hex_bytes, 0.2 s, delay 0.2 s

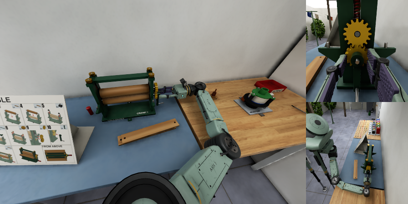R 46 400 501, -98 1 -18, -18 0 98, 42. Base. Camera 514, 0 68 73, 100 0 0

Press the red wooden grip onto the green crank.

8D581777E7FC7E58079E8800800800
